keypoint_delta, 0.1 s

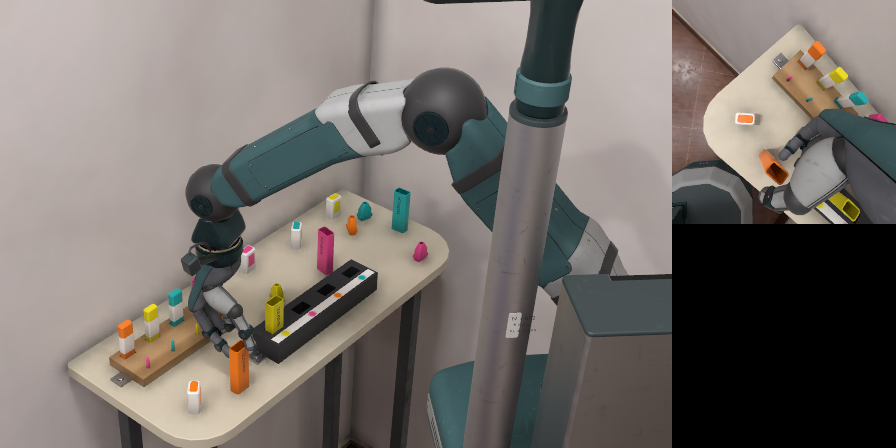R -106 1004 1173, 51 77 -39, -60 64 48, 24, tips 15 19 124, 15 74 126, 6 44 74. Base. Camera 1083, 2 56 83, 100 -3 0

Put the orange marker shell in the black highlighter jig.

R500509500497503502502497498t500502500i500499500m499500500 B500500500
